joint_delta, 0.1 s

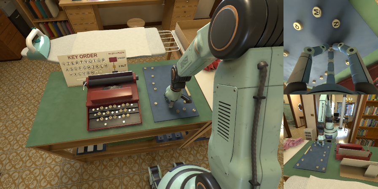R joints 3 30 119 0 24 -102, 405 -27 845, 0 0 -100, -14 99 0, 13, tips 0 -13 147, 12 7 147, -14 8 147. Torso joints 277. Base. Head -8 56. Camera 43 200 1515, 55 -8 -83, -14 -99 0

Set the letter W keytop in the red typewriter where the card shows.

R500499500500501500487t500502499i498498498m502499499 B500500500 E500499
